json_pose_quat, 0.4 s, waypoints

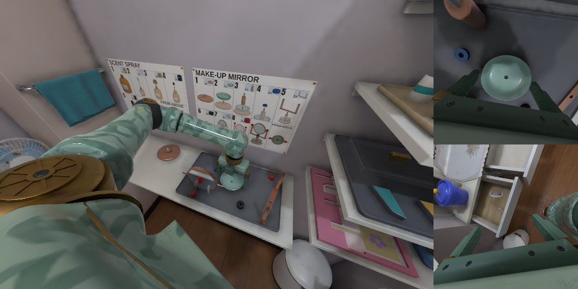R 262 -271 953, -4 -54 -84, -75 57 -33, 110. L 432 262 933, 1 0 -100, 23 -97 0, 110. Base. Head 42 41. Camera 106 57 1457, 56 51 -65, 67 -74 0
{"right": {"position": [0.262, -0.271, 0.953], "rotation": [0.135, 0.391, -0.876, 0.248], "gripper": 0.110}, "left": {"position": [0.432, 0.262, 0.933], "rotation": [0.001, 0.993, 0.115, 0.003], "gripper": 0.110}, "base": [0.000, 0.000, 0.000], "head": [0.732, 0.713]}

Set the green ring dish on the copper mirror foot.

{"left": {"position": [0.433, 0.261, 0.924], "rotation": [0.002, 0.993, 0.116, 0.005]}, "head": [0.732, 0.710]}
